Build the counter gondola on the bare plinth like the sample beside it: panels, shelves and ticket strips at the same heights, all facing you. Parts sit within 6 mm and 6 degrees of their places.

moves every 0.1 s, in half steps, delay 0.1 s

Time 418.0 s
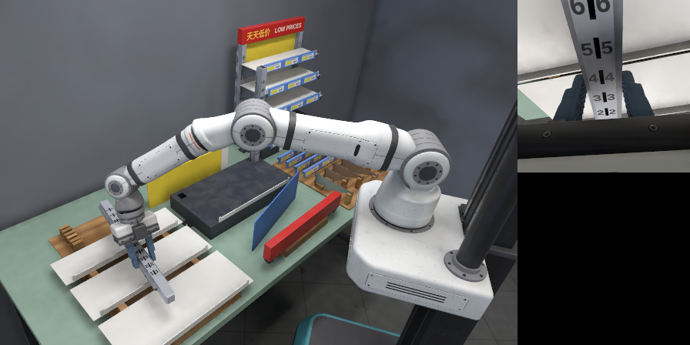C535 R440713437522593472579499561038e506609451

R502488512505500503500 B500500500
R503476527510500505500
R502462550520502508500
R502454569530502513500
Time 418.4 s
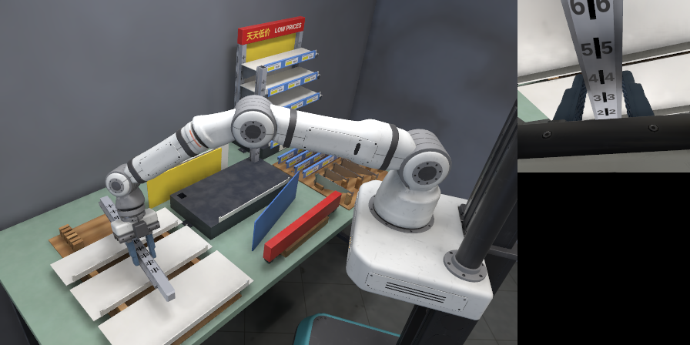C535 R440711441521595476579498561038e507602452

R497450584542502517500
R494446589550502523500
R492446587555500526500
R494446589556500528500
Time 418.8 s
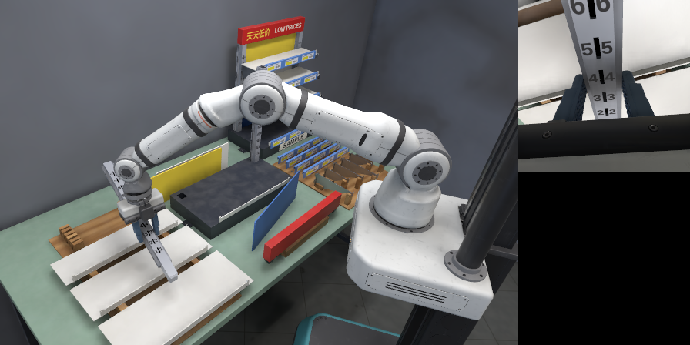C535 R439701457507600505581491558038e512586451

R496446588555500526500
R500444589553500526500
R506444591551500527500
R512446591548498530500
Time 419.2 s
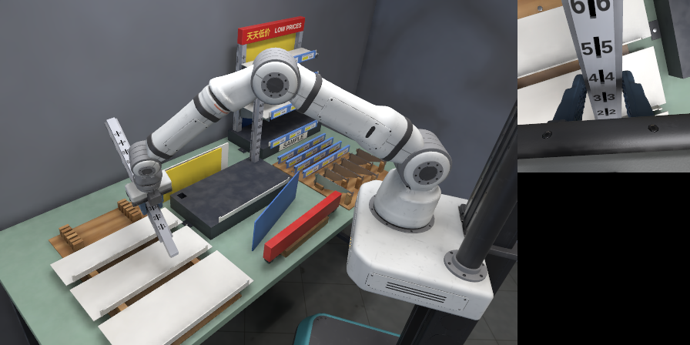C535 R439691475489591541583485554038e517575449

R513450595546496529500
R515454594544496529500
R513458593539492529500
R512464591534488531500
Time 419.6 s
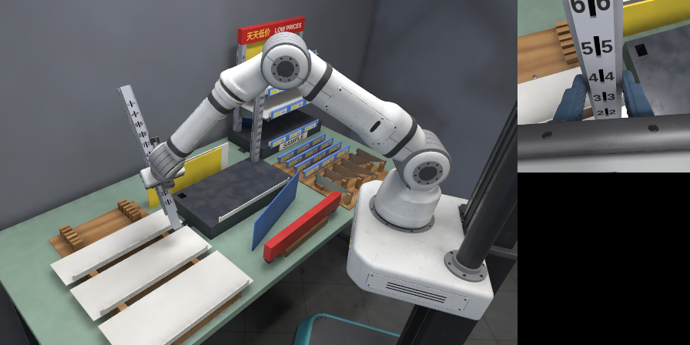C535 R442681494471570566585486551038e520569453

R511474587529484530500
R511482583523480530500
R512494580520476527500
R516504579515474525500
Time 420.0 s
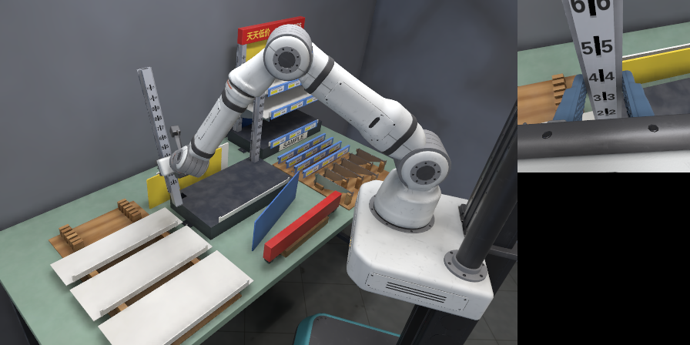C535 R444677511451548572580493560038e522569463

R520516571509478520500
R522522558503482516500
R520522540501488510500
R515516525
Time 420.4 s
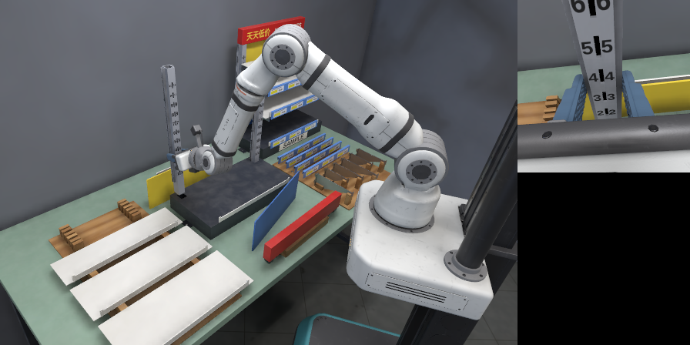C535 R448680525435537566571499570038e522573475

R508508512501498502500
hold
hold
hold
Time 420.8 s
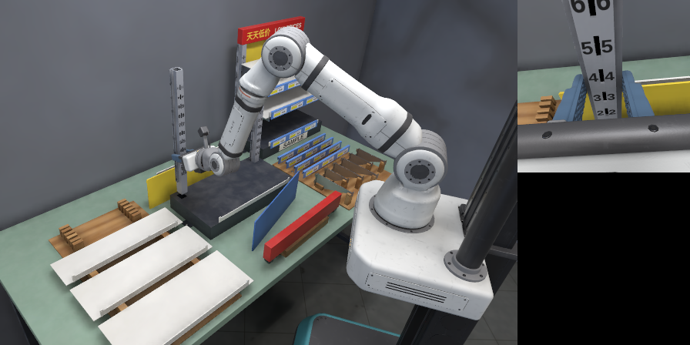C535 R450682527433536565570500571038e522574477

R499500498
R500502500
R500506500503500501500
R500510500
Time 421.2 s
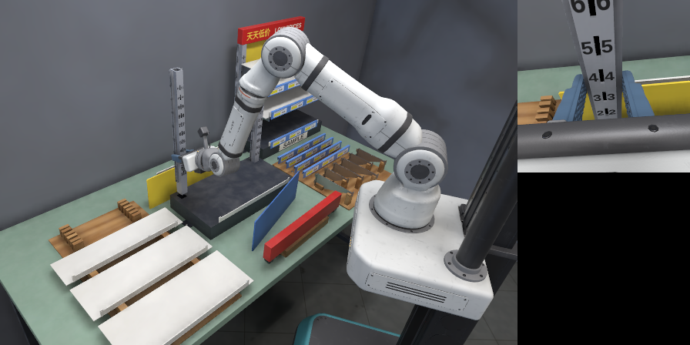C535 R449683527433536565570500571038e522575477

R499518498503500501500
R500524500
R500536500
R500546500
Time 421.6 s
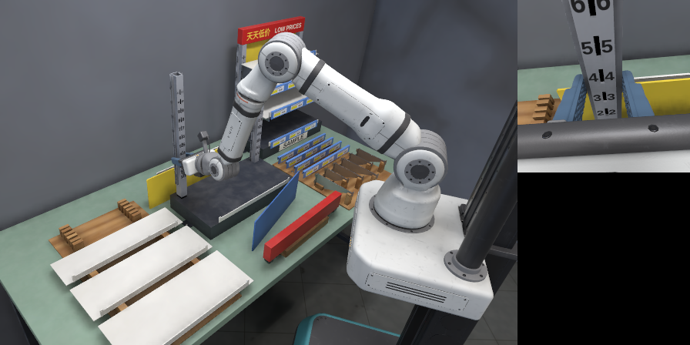C535 R449687527433535566570499571038e519580478

R500550500
R502546499
R502538499
R500524500500500500500
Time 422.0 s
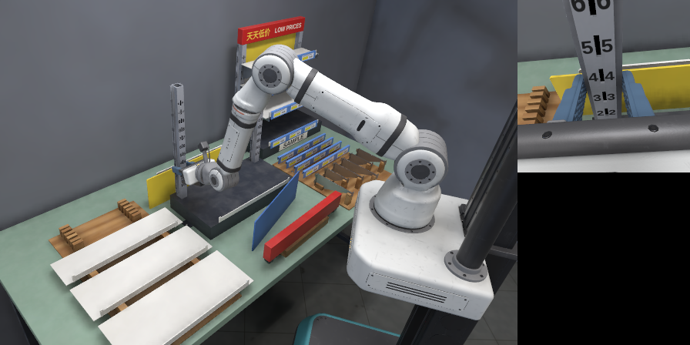C535 R449697527433534566570500571038e516588479

hold
hold
hold
R500500500500500500521
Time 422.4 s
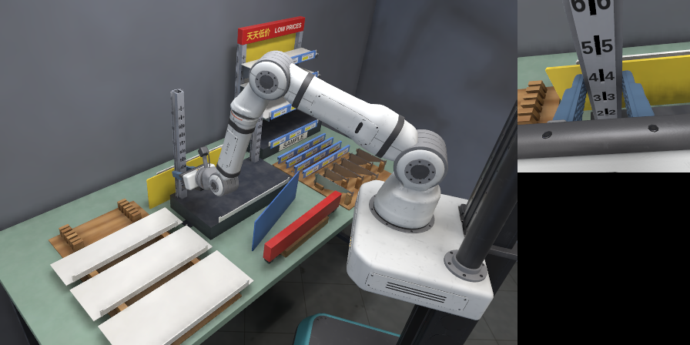C535 R449699527433534566570499571038e516589479

hold
hold
hold
hold
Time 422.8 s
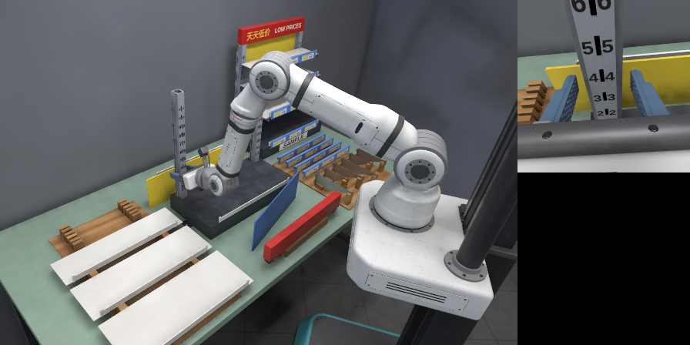C535 R449699527433534566570499571059e516590479

hold
hold
hold
hold
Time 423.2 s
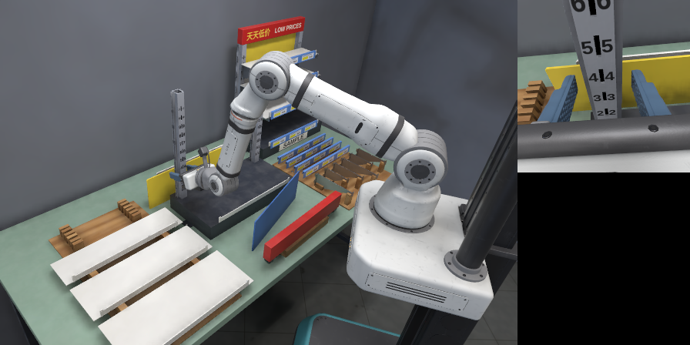C535 R449699527433534566570499571059e516590479

R506496494
R514492487
R527486474498500501500
R538480464497502499500
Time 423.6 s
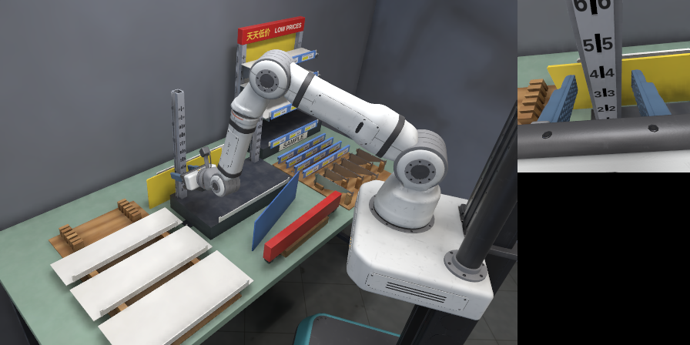C535 R452698524433534566570500571059e516587477

R553474452496506493500
R566472446491514486471
R581476453483526476500
R591482463476536468500
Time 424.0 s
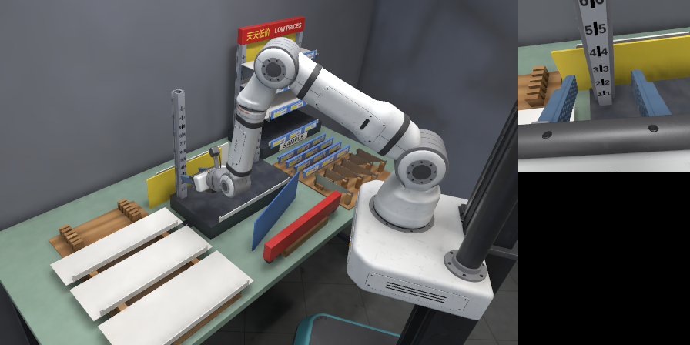C535 R465692515443544569576498565053e519575469

R595492474469542464500
R594500483462544462500
R590504491457544466500
R587504494456542471500
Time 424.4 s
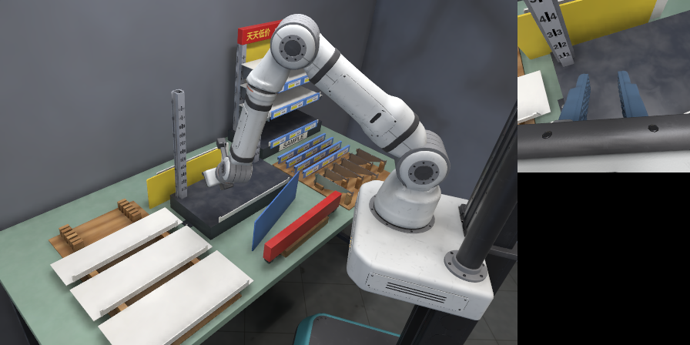C535 R483692511477571567590490542030e527562465

R580504494456540477500
R577504495458538481500
R572504495458538487500
R570506493458538489500
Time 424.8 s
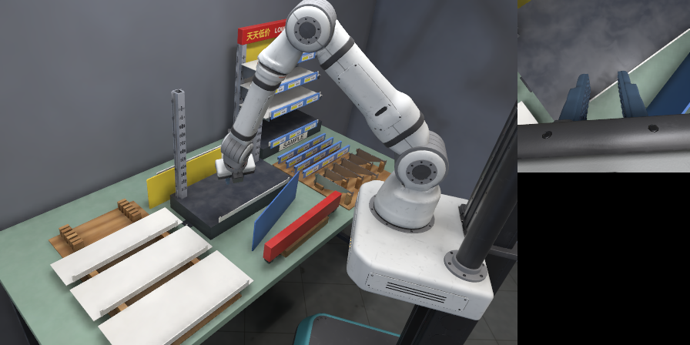C535 R499692509503589546597486520030e534555470

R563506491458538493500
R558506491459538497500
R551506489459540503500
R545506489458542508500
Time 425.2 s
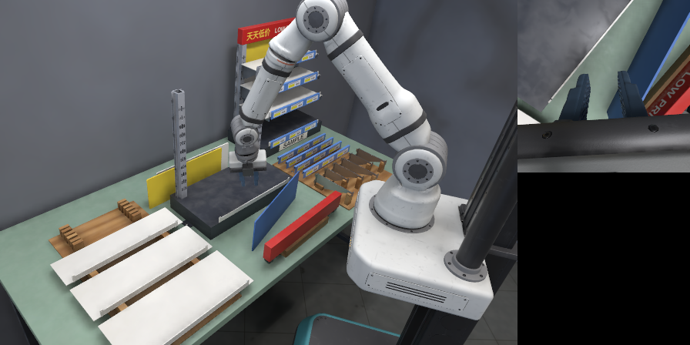C535 R511693507513598517599487497030e541552479

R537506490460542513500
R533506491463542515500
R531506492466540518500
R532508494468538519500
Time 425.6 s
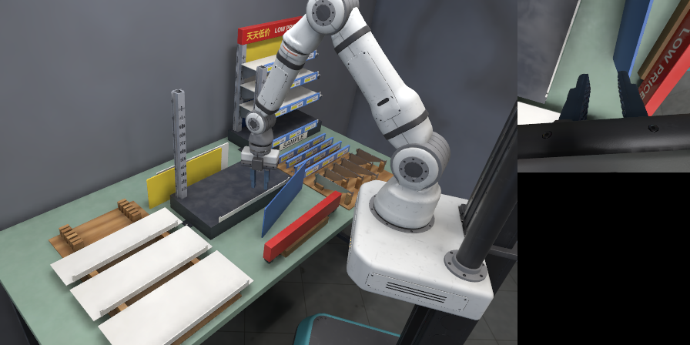C535 R518695506504599489595493471030e548551489

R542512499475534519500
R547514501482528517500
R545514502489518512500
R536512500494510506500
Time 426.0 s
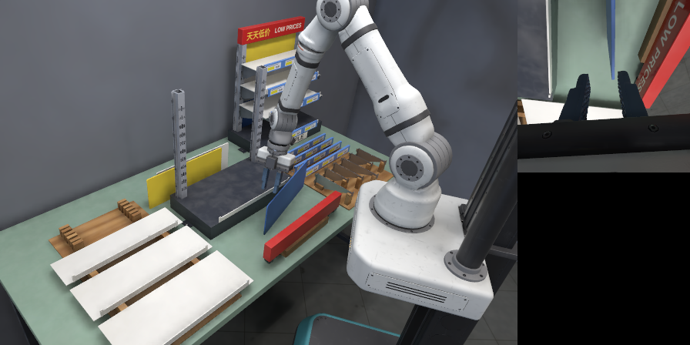C535 R527697506488596476588499453030e555552498

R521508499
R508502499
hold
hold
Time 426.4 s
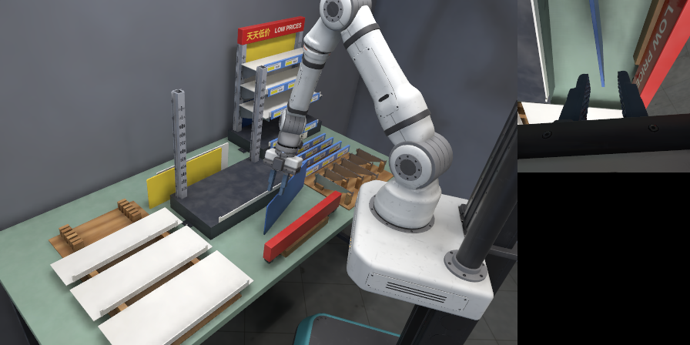C535 R530698505487596475588499452030e556552500

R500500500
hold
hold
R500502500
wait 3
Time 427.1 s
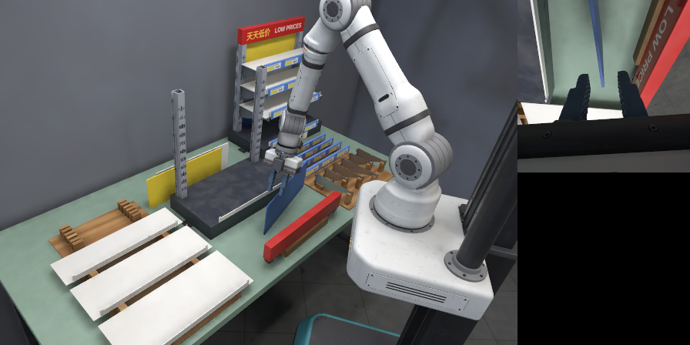C535 R529699505487596475588499452030e556552500

R506498511
R510496524
R519496544
R527496561
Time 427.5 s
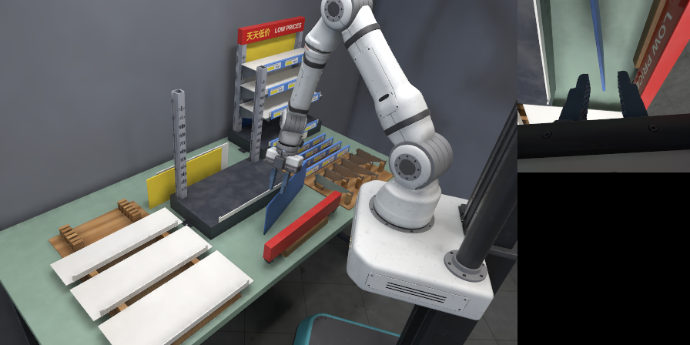C535 R531698510487596475588499452030e558553502

R534498569
R533500567
R526502552
R519504536
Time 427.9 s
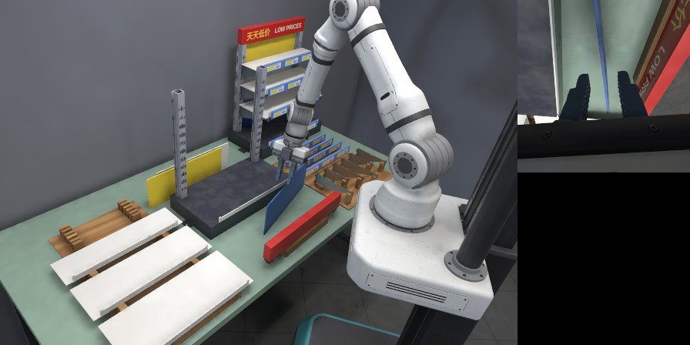C535 R538698523487596475588499452030e564554509

R510502516
hold
R500500500
hold
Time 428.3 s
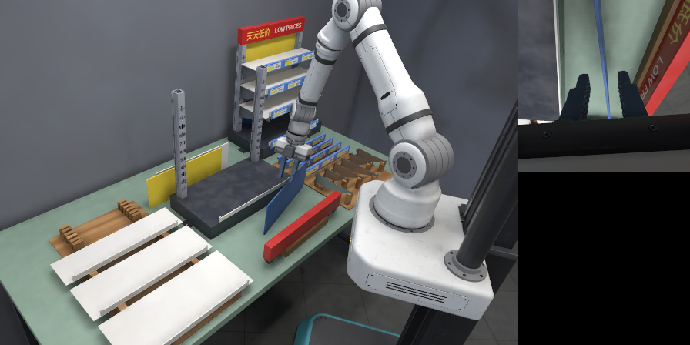C535 R539698525487596475588499452030e565555510

hold
R501508504502500499500
R503518508504500499500
R504532513504500499500
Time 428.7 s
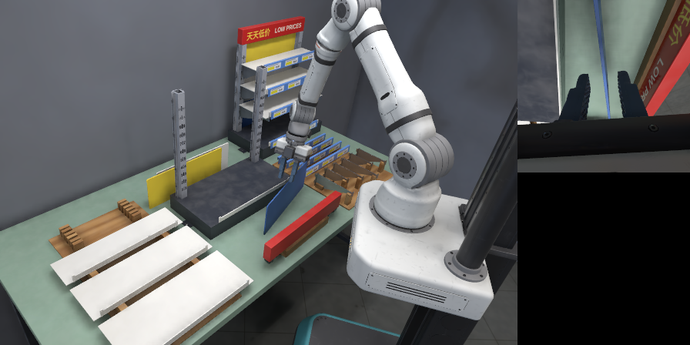C535 R539700525488596476588499452030e565556511

R508540516504500499500
R510548518506500498500
R511550520506500498500
R510548518506500498500
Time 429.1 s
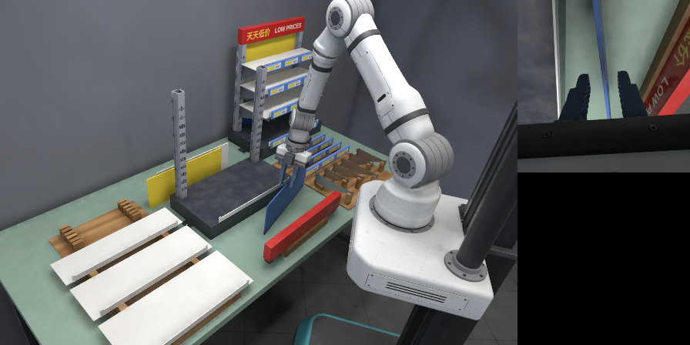C535 R541709529489597479588500452030e563563516

R510542516505500496500
R506530511
R503518509502500499470
R503508503
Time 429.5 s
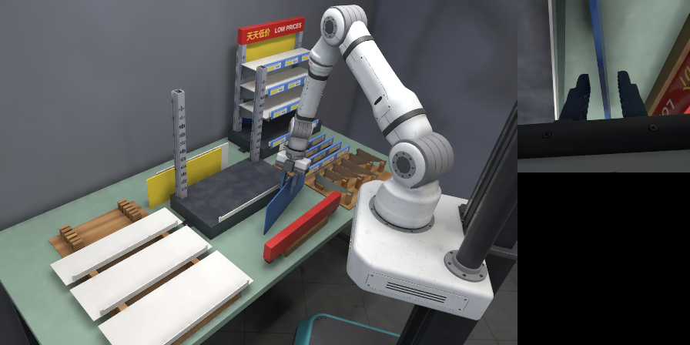C535 R542716531490598481588499452030e561568520

R503502501
hold
hold
hold
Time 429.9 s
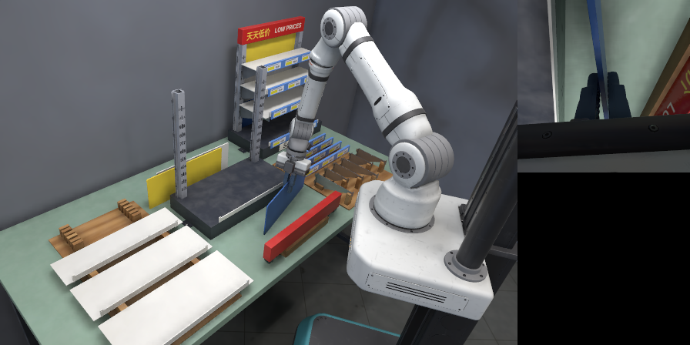C535 R543716532490598482588500452004e562569520

hold
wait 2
R500494500
R500484500
R500464500
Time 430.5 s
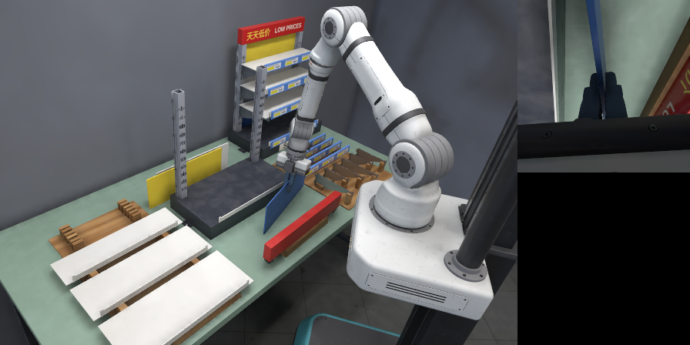C535 R543715532490598481588500452004e562568520

R502440499
R503410497
R501388496501502502500
R494374496500506500500
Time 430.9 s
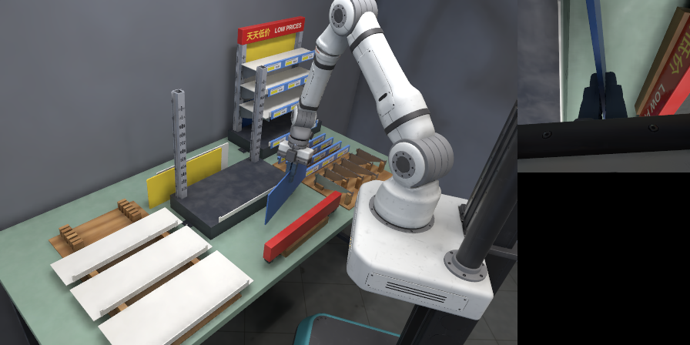C535 R543699531490598482587500452004e567555511

R489368498500508500500
R480366503500510500500
R472368505498510501500
R463370510498510501500
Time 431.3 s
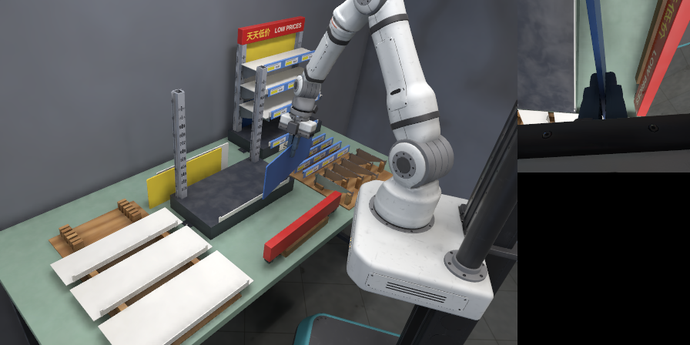C535 R539672532488598483584500446004e575539495

R456372513499512498500
R451374517500512500500
R445376519500512500500
R440380522498510501500
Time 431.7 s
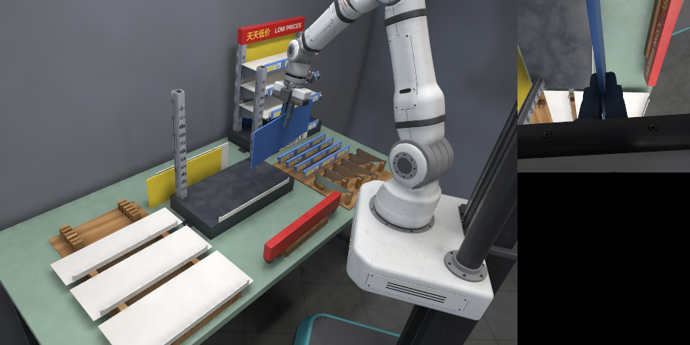C535 R530647535488598484579500439004e580532484

R434382524500510500500
R429386526500510500500
R424390530500512500500
R417396535499510503500
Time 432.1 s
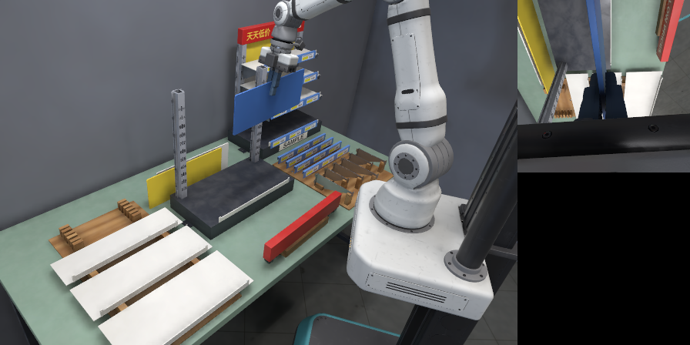C535 R515623540487598485574499433004e578532481

R412402538501508502500
R409412542
R409424542500504500500
R411444543
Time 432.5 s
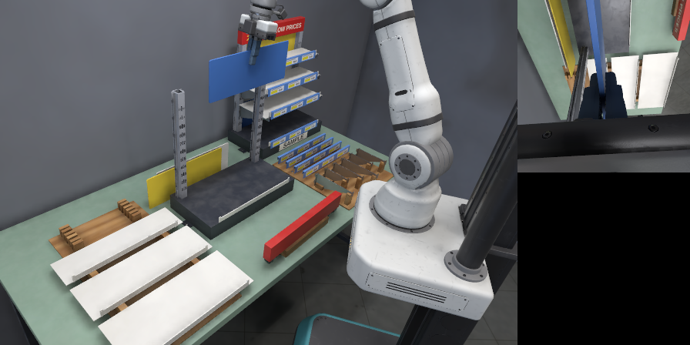C535 R497605549486598485572500430004e568538488

R415462542
R430484536
R446500529
R468508519
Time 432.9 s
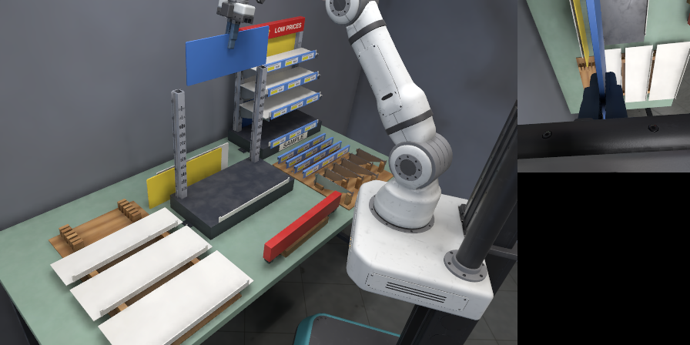C535 R483601556486598485571499430004e556550498

R482508510
hold
hold
hold
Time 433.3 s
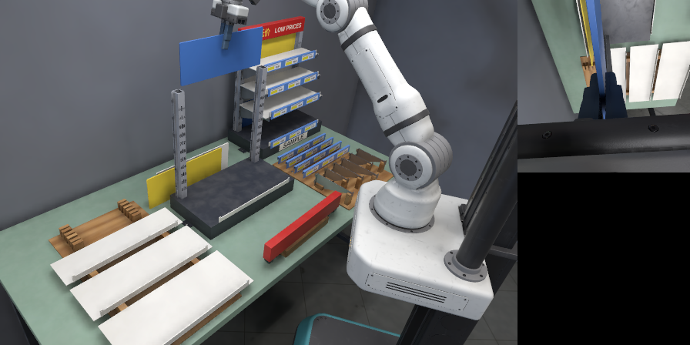C535 R481602557486598485571500430004e554553500

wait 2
R500500500
R501502502
R501508502
R501512502
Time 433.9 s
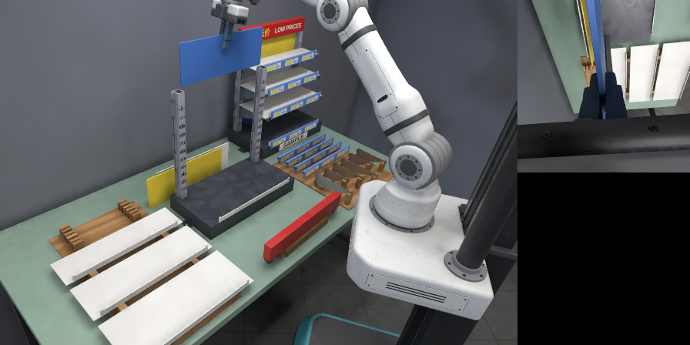C535 R481603558486598485571500430004e554553500

R500520500
R500530500
R501550502
R498574501
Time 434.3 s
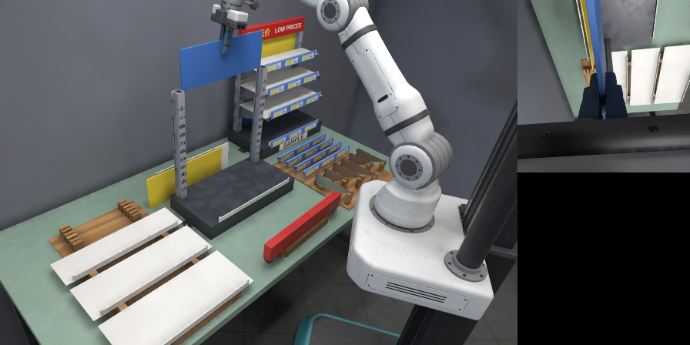C535 R481608558487598487571500430004e554553499

R498604501
R499622503
R501636502
R501636504
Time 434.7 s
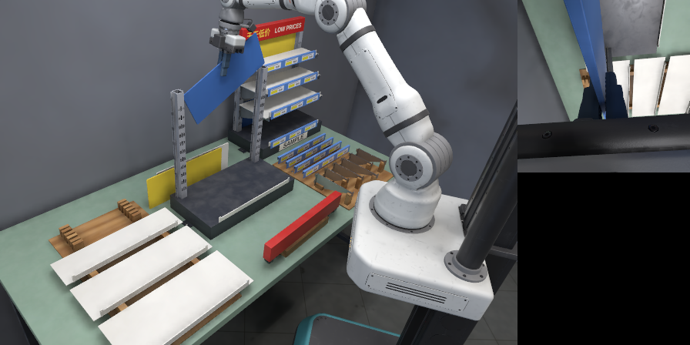C535 R480630558488599489571500429004e552555500

R502642499492498507500
R503664501
R528682520
R527652523
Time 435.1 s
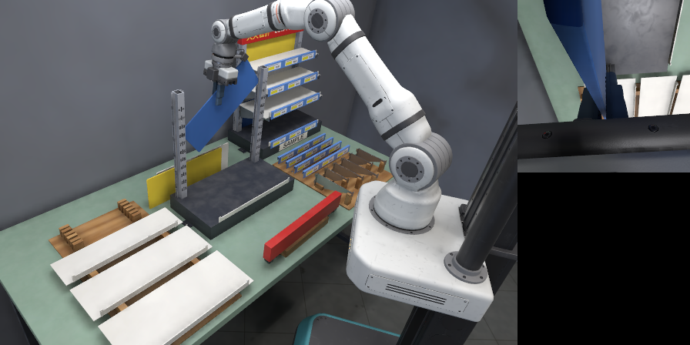C535 R477651556493599493571500430004e547560501

R508488504501498502500
hold
hold
hold
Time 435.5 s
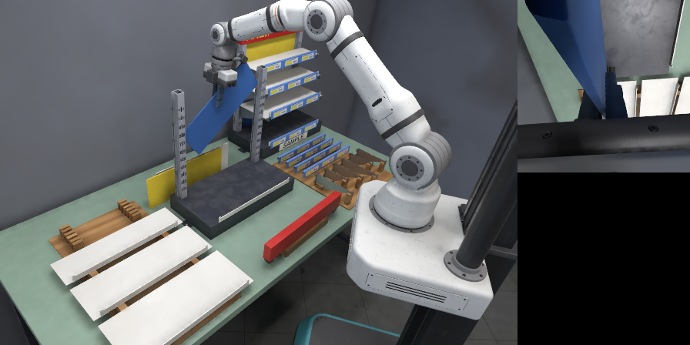C535 R477650556492600494572501430004e547560500

hold
R505492503
hold
R505488503500500500500
R503486501502500499500
R503484501503498497500
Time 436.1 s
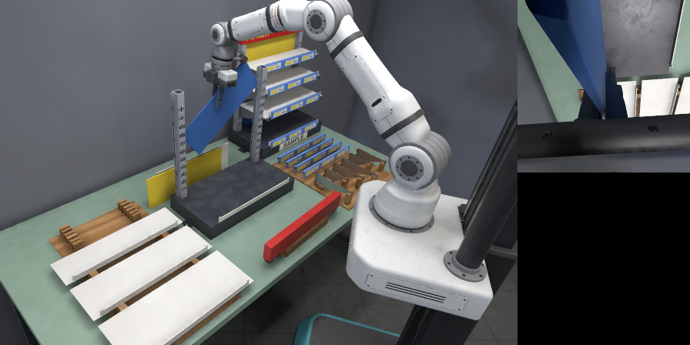C535 R477650556492600494571501430004e547559500

R502488499505498496500
R500488500504500494500
R499488498504500494500
R499490496504498494500
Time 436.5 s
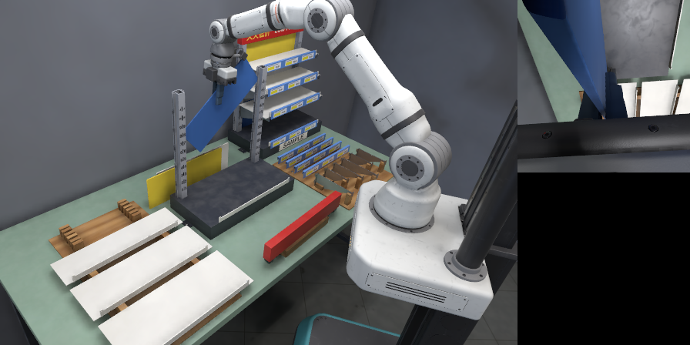C535 R477647556495600497571501430004e547559499

R497490497505498496500
R499488498504498494500
R501488497504500494500
R502490499506500494500
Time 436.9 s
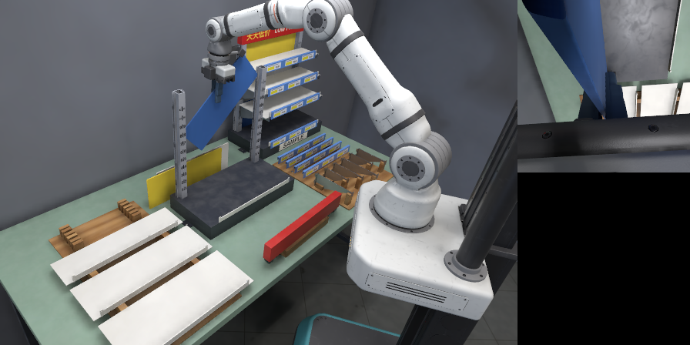C535 R477645555499600500572501430004e546559497

R502490499506498492500
R502490499508498491500
R502490499506498492500
R504490499508500491500
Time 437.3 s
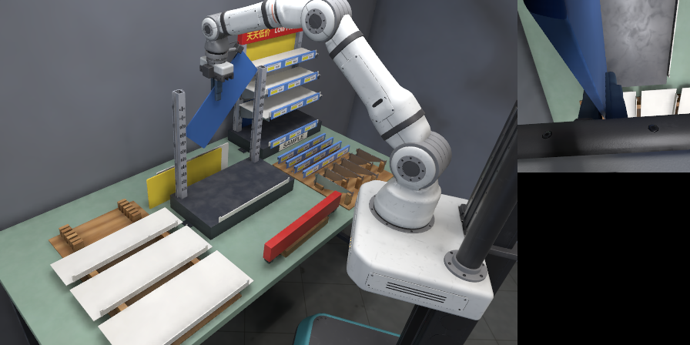C535 R477644555504600505572501431004e545559496

R502488499508500491500
R500490500506500494500
R500492500504500494500
R502494499505500496500
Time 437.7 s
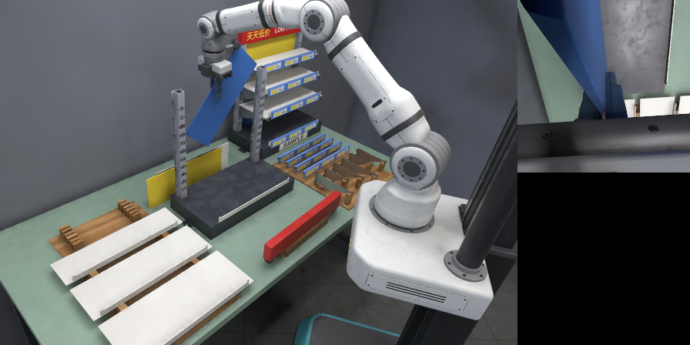C535 R477642555509599509572500431004e543559495

R502496499503500497500
hold
hold
hold
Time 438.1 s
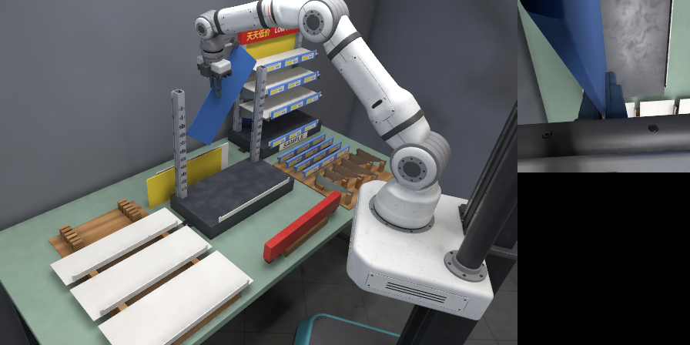C535 R477641555511599511572500431004e543559494

hold
R505498496
R511500490
R519500481
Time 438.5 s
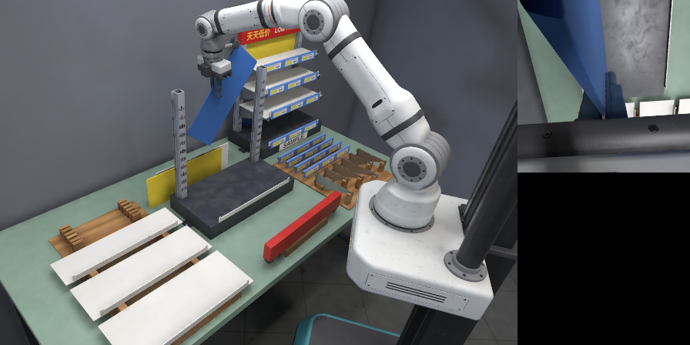C535 R478641555511599511572500431004e544558494

R527502474
R532512470497500503500
R536524469494500506500
R533544472485500511500
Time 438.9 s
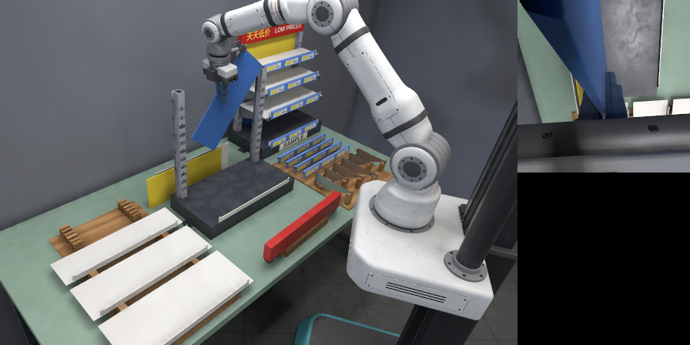C535 R484644549508599509572500431004e548551491

R530562475479500518500
R527580480474500524500
R528586482471500527500
R526588485469500527500
